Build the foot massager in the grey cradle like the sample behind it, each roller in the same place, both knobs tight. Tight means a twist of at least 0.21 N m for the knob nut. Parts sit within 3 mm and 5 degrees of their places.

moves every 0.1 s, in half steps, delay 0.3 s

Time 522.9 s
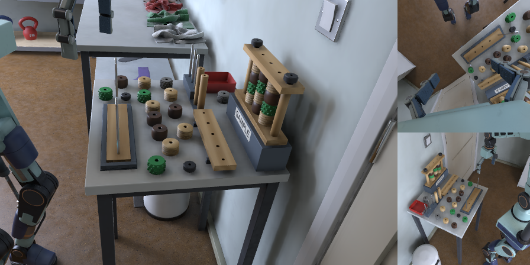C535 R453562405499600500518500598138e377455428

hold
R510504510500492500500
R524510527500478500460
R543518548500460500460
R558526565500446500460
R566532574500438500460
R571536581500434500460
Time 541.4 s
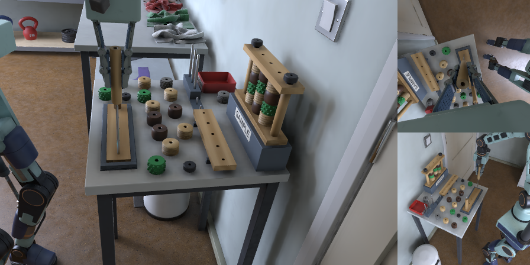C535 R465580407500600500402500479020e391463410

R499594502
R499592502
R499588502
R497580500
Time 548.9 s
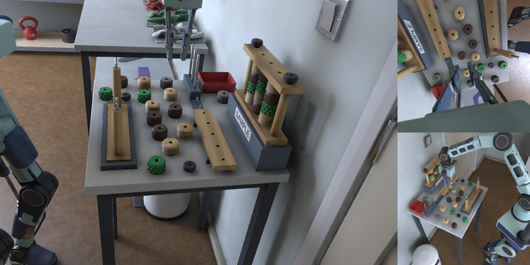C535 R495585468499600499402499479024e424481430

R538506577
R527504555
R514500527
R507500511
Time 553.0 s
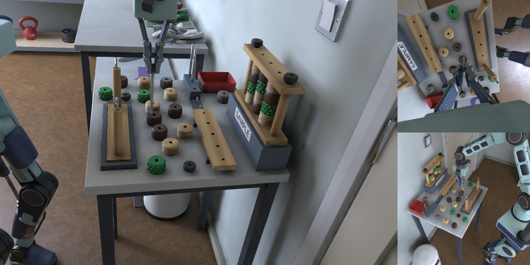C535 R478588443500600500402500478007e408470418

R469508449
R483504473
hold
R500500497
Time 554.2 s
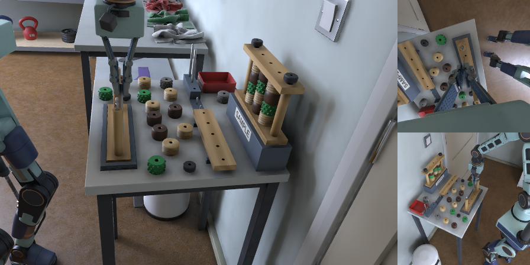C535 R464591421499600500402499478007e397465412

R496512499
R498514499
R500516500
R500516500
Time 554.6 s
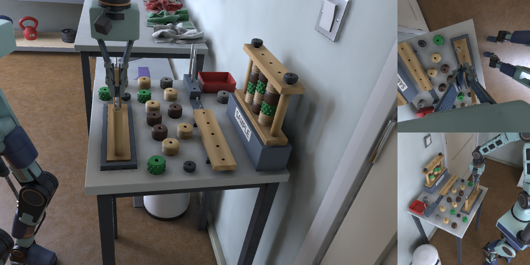C535 R462593421499600500402499478007e397465412

R500514500
R500510500
hold
hold
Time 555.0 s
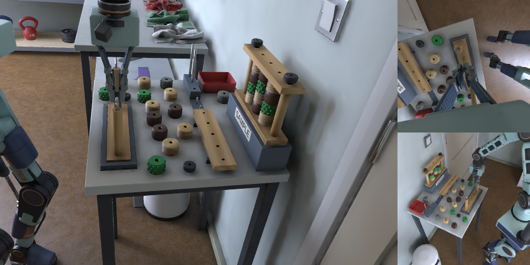C535 R462596421499600500402499478007e399466411

hold
R500500500500500500517
hold
hold
hold
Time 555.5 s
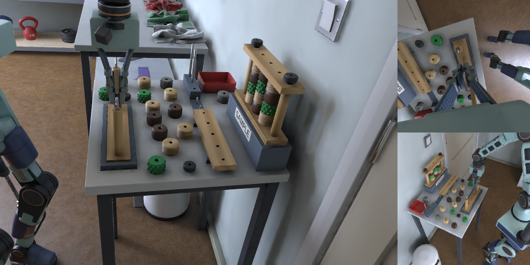C535 R462597421499600500402499478007e399467411

R500486500
R500462500
R500450503
R502456507
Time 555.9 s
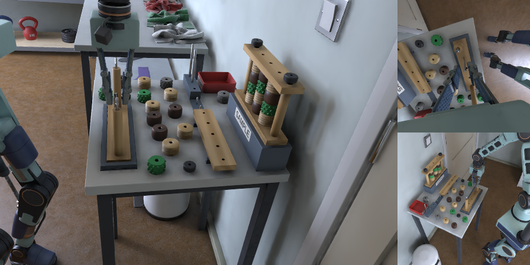C535 R462597421499600500402499478024e399467411

R514470524
R528482551
R539490575
R545494588
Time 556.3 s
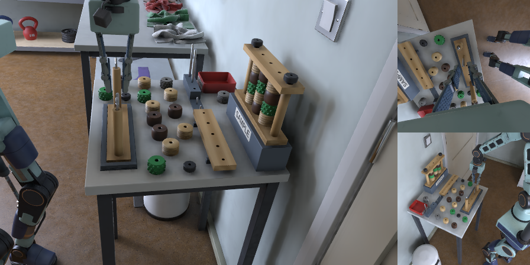C535 R462589421500600500402500478024e394463413

R547496592
R549498596
R549502596e555532524
R549502596
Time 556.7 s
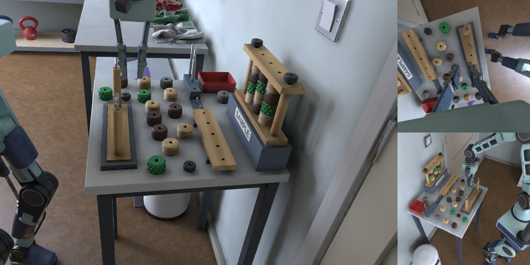C535 R470586436499600499402499478024e401465417

R548502593
R549502596
R549502596
R548502593
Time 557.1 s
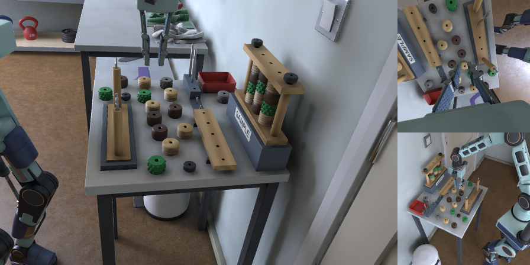C535 R481586456499600499402499479024e413472423

R547502595
R549502596
R548502593
R548504593
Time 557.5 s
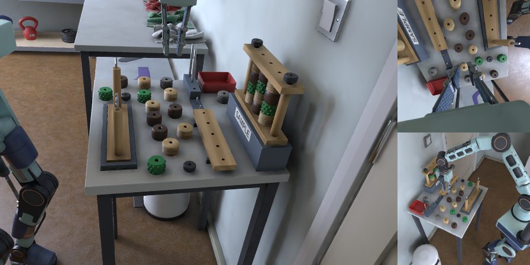C535 R491586477499600499402499479024e424481434

R541504582
R531502564
R521500538
R512500517
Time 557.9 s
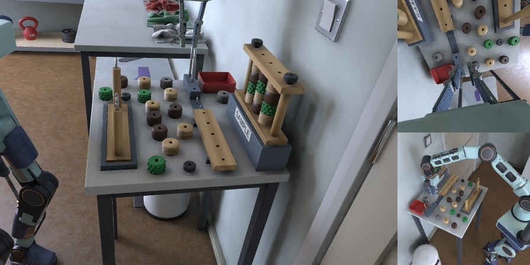C535 R502587498498600499402498479024e433495449

R503500505
hold
hold
hold
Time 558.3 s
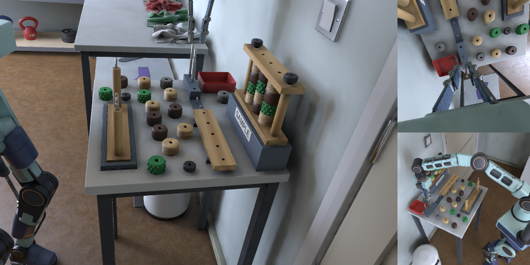C535 R507587507499600499402499479024e436503458

R502524501
R502548501
R500556500
R501546498
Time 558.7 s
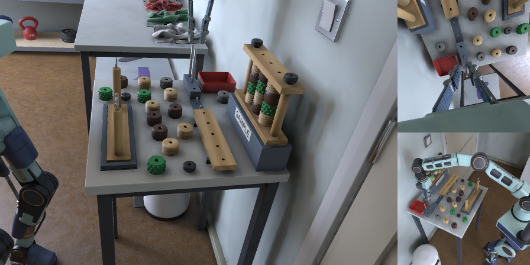C535 R507587507499600499402499479024e436503457

R500528497
hold
R500500500
R500498500500500500476
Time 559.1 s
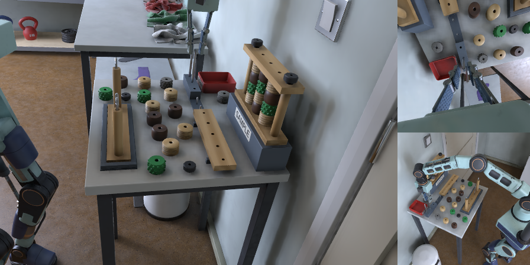C535 R507597507499600499402499479024e438507458

R500500500
hold
hold
hold
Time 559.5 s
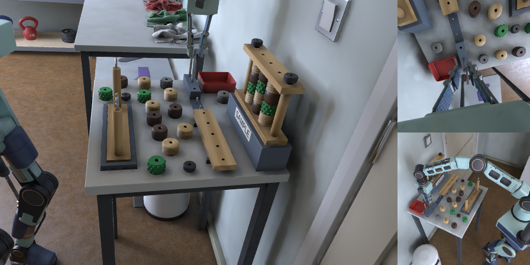C535 R507598507499600499402499479021e438507458

hold
hold
hold
R500474500
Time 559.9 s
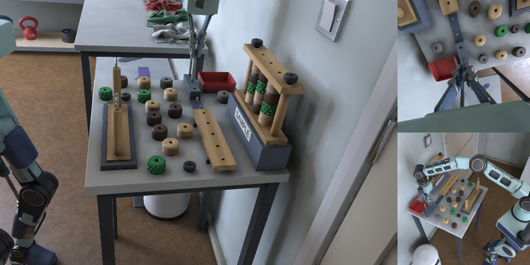C535 R507598507499600499402499479007e438507458

R500448500
R498442499
R493458492
R481474469
R467484442
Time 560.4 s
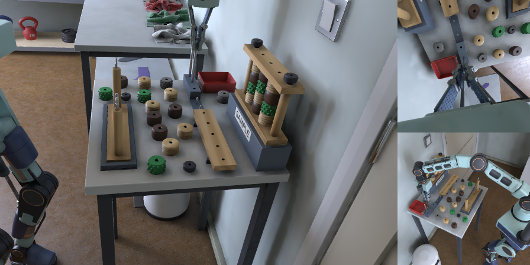C535 R507591507499600499402499479007e437505457

R453490421
R445496412e464432424
R443500408
R443502408
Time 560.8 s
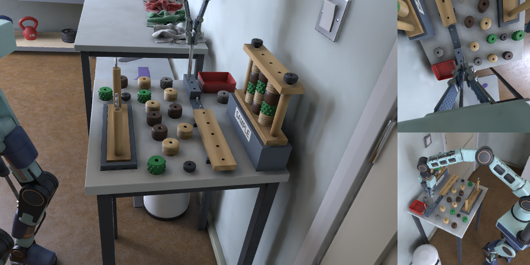C535 R502586498500600499402500479007e434496451

R445502409
R443504408
R443504408
R445504409
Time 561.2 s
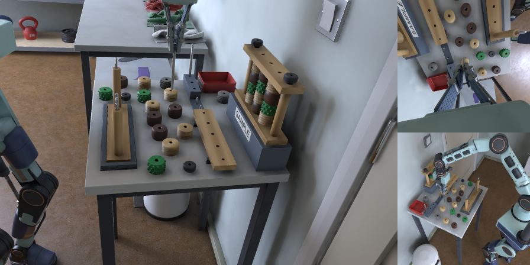C535 R489586479500600500402500478007e424481436

R445506409
R443508408
R445510409
R448512414
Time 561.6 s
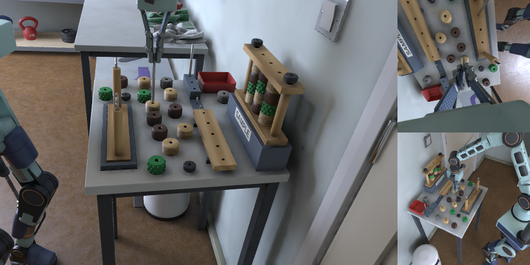C535 R477587459500600500402500478007e412471425

R456512431
R469510452
R485508475
R496502489
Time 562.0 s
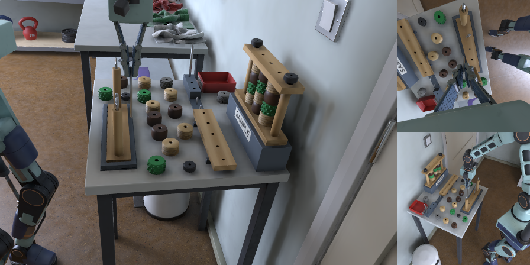C535 R465590440500600500402500478007e401465419

hold
R500500500
hold
hold
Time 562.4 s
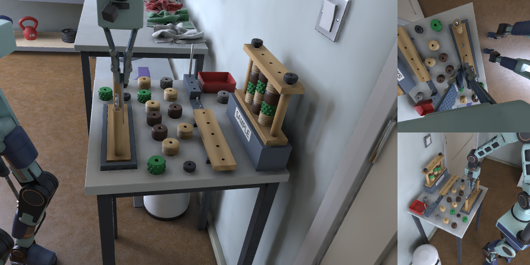C535 R462591435499600500402499478007e398464417

hold
R494500498
R488502498
R487506497
R488508498
R491510498
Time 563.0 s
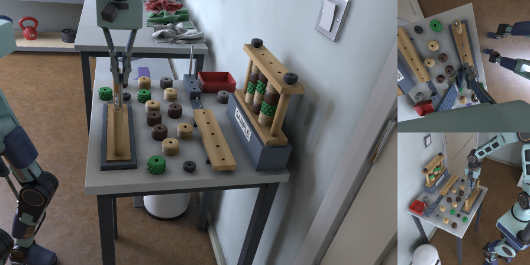C535 R461591434499600500402499478007e398464417

R496512499
R500514500
R500516500
R500514500
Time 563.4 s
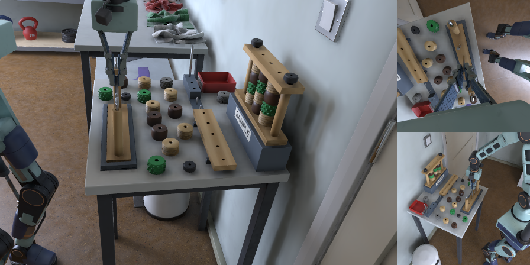C535 R459593434499600500402499478007e397463417

R500514500
hold
R500504500
hold
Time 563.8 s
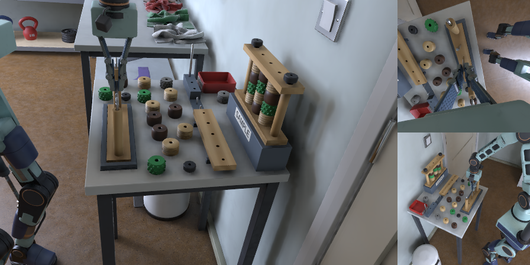C535 R459596434499600500402499478007e399465416

hold
hold
R500500500500500500517
hold
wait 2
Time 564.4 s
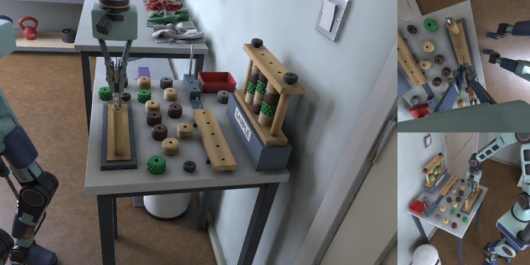C535 R459597434499600500402499478007e400465416

hold
hold
R500486500
R500462500
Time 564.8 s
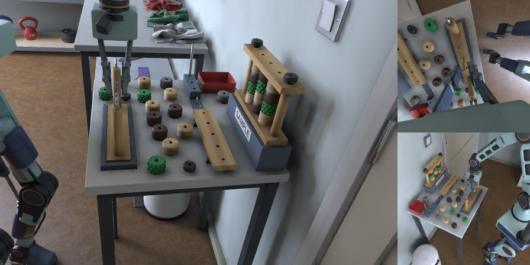C535 R459597434499600500402499478024e400465416

R500450503
R503456505
R512470523
R527480550
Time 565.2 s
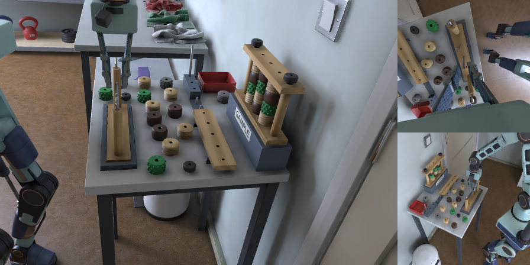C535 R459592434499600500402499478024e397464417

R539488573
R546494586
R549496591
R550500594
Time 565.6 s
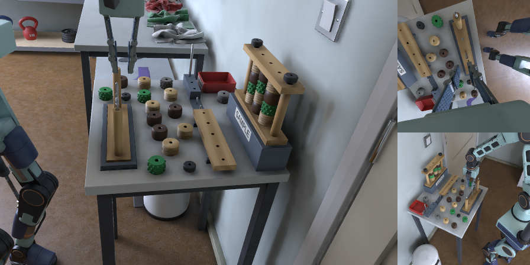C535 R463586442499600500402499478024e396462419

R548502593
R549504591
R549504591
R549504591
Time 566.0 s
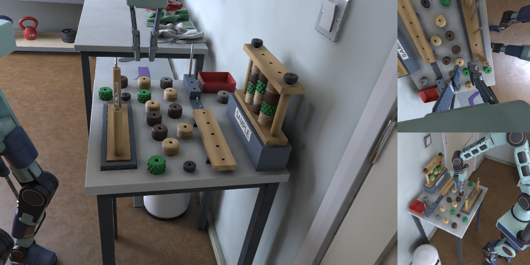C535 R474585462499600499402499478024e407468425

R548504590
R548504593
R548504593
R548502593
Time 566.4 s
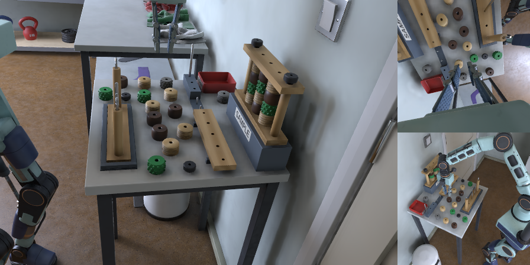C535 R485586481499600499402498479024e419477434

R548502593
R551500593
R545500581
R533500560
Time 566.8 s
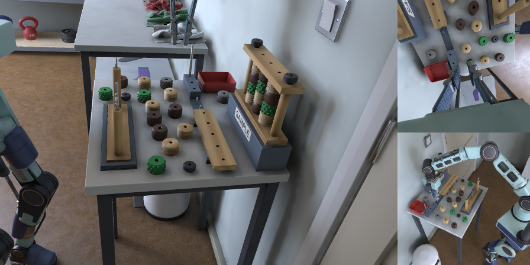C535 R495587501498600499402498479024e430489448

R521498538
R511498519
hold
R502500501
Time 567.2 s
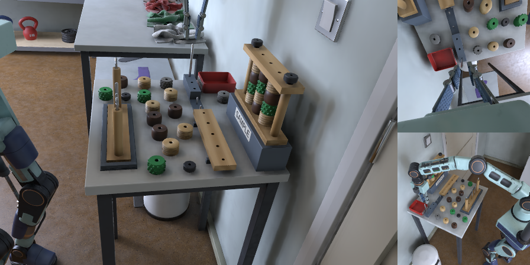C535 R503587517498600499402498479024e435504463

hold
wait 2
R501524498
R501548498
R501556498
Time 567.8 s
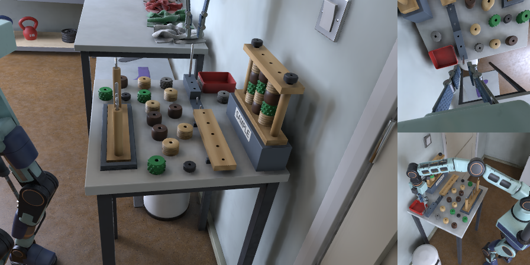C535 R504587518499600499402499479024e436507465

R501544498
R500526497
R500508500
hold
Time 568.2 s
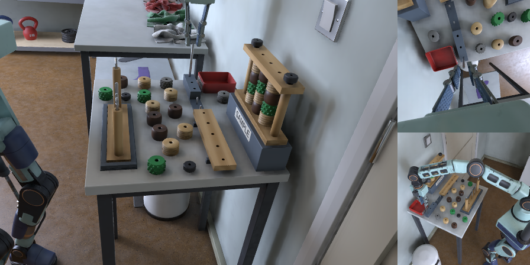C535 R504595518499600499402499478024e437509465

R500500500500500500476
hold
hold
hold
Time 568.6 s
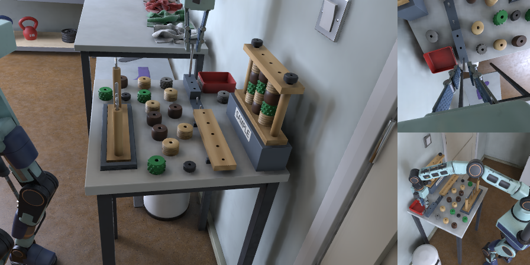C535 R504598518499600499402499479024e437511465

hold
hold
hold
hold
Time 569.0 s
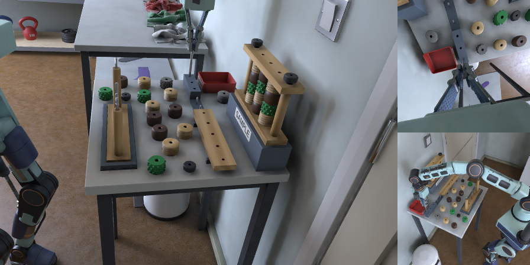C535 R504598518499600499402499479007e437511465

R500474500
R500448500
R498444499
R495460493e496482486
R483476471
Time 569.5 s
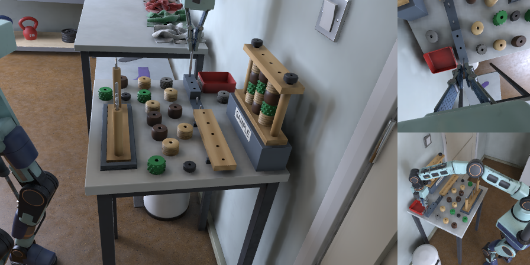C535 R504597518499600499402499479007e437510465

R467486445
R452490425
R445496415
R442502409
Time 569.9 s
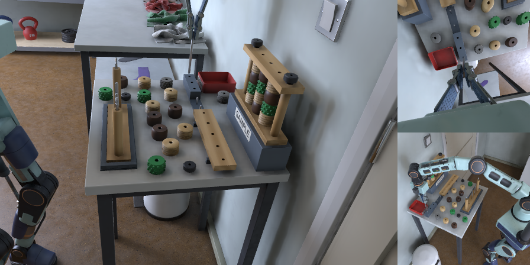C535 R503587515499600499402499479007e435504461

R441504411
R442506409
R442504409
R444506411
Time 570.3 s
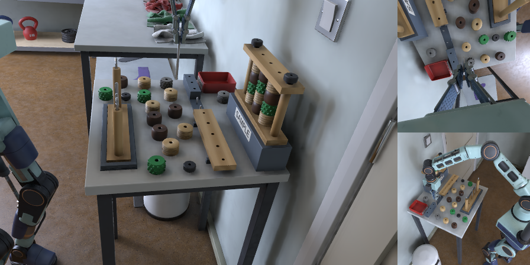C535 R492586498500600500402500479007e428486445

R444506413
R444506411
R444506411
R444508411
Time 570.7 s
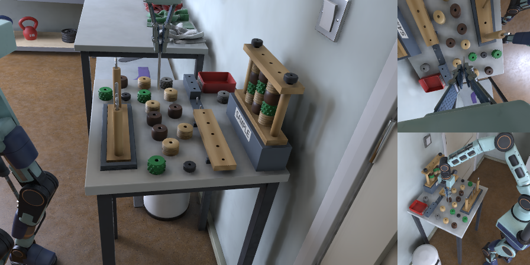C535 R479588478500600500402500478007e417474433

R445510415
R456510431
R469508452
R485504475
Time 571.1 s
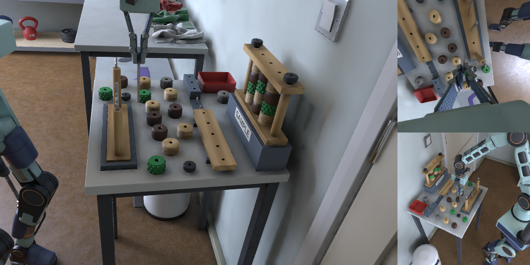C535 R467589459500600500402500478006e405466425

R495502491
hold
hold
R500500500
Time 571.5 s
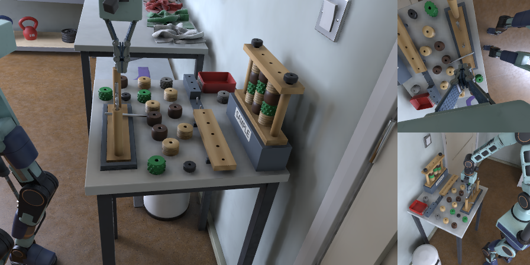C535 R459591448500600500402500478000e398463422

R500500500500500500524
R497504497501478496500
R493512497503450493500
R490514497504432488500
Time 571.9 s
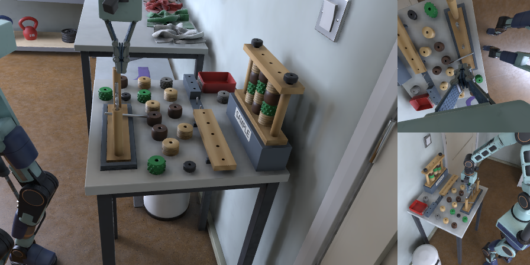C535 R459591448499600500402499478000e399463422

R490516497501426486500
R491516495500426484500
R490516497500424484500
R491516495498426483500
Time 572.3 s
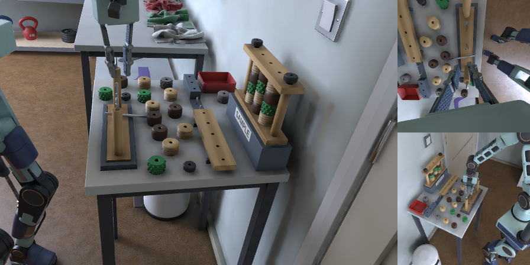C535 R458593447504600502414505449024e396463419

R490516497495426483500
R490516497492426481500
R490518497491428480500
R488526496491430480500
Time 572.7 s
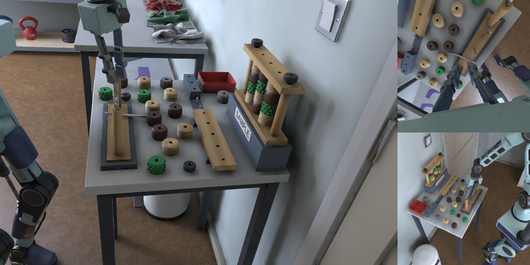C535 R456596446514599507455512412024e393463414

R488536493490430477500
R491534495492450481500
R493524499496474489500
R494518501498488496500
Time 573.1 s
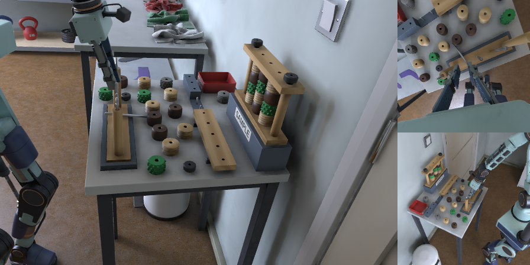C535 R454601446524596511511509401024e392463411

R493522499498492499500
R496520499498494499500
R502512501498494496500
R500512497499492494500
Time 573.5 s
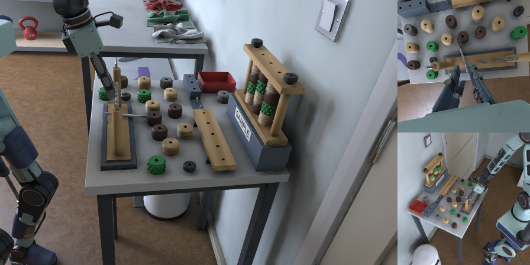C535 R452607445530594515536503407024e395462418

R500516497498492496500e521508550
R501528496497496497500
R503534500
R501524498
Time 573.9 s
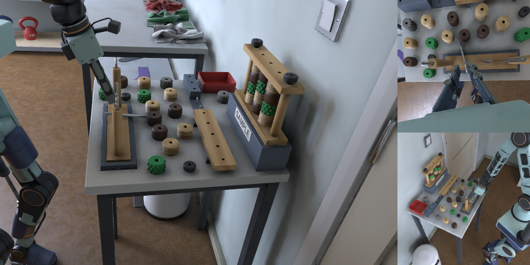C535 R451611445531594517542502409024e399463430

R500510497
hold
hold
hold
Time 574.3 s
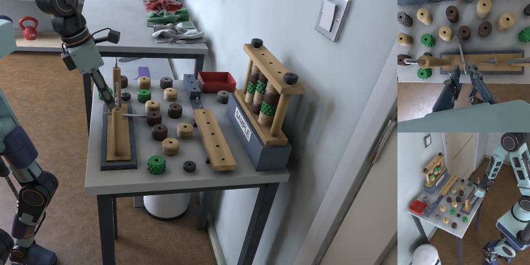C535 R451617445532593516544501410024e406466438

R500514500
R501526498
R501530498
R500526500e526522529
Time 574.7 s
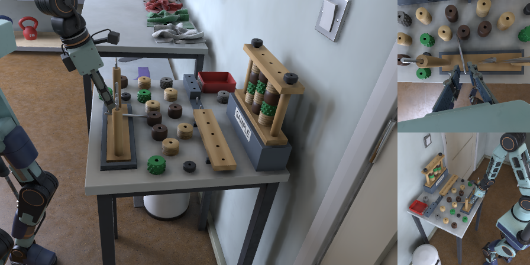C535 R451617445532593516544500410024e406466439

R500514500498500499500e514514524
Re504504511
hold
R498500499500500500476
